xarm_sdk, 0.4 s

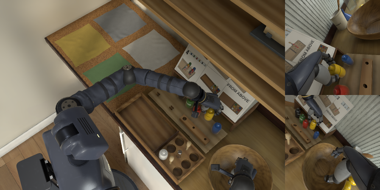R 574 -275 203, 0 0 -100, 87 50 0, 69, tips 15 5 124, 24 89 125, 6 89 126, -10 40 66, -21 39 59. L 674 25 126, 11 3 -99, -85 51 -8, 35, tips 16 -22 124, 24 -72 125, 6 -72 125, -10 -42 56, -22 -42 51. Base. Camera 113 -374 1332, 22 45 -87, 90 -44 0
right.set_servo_cartesian([574.1, -275.4, 202.7, -180.0, -0.1, 119.9])
right.set_gripper_position(615)
right.move_thumb(14.6, 4.6, 124.3)
right.move_index(23.8, 89.0, 125.4)
right.move_middle(6.1, 89.2, 125.6)
right.move_ring(-10.1, 40.3, 65.9)
right.move_little(-21.2, 39.0, 59.2)
left.set_servo_cartesian([673.6, 25.3, 126.2, -175.2, 4.8, -120.6])
left.set_gripper_position(308)
left.move_thumb(15.7, -22.0, 124.3)
left.move_index(23.8, -71.6, 125.0)
left.move_middle(6.3, -72.0, 125.1)
left.move_ring(-10.3, -41.8, 56.3)
left.move_little(-21.8, -41.5, 51.2)
base.move(0.0, 0.0, 0.0)

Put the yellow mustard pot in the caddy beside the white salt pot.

right.set_servo_cartesian([573.8, -275.4, 202.8, -180.0, -0.1, 119.9])
right.set_gripper_position(617)
right.move_thumb(14.6, 4.5, 124.3)
right.move_index(23.7, 88.4, 125.3)
right.move_middle(6.0, 88.7, 125.6)
right.move_ring(-10.1, 40.4, 65.2)
right.move_little(-20.9, 39.1, 59.4)
left.set_servo_cartesian([611.2, 14.4, 147.5, -175.2, 4.8, -120.1])
left.set_gripper_position(179)
left.move_thumb(17.1, -39.0, 120.2)
left.move_index(22.7, -62.8, 123.1)
left.move_middle(6.1, -63.6, 122.8)
left.move_ring(-10.1, -41.7, 56.4)
left.move_little(-21.4, -41.5, 51.1)
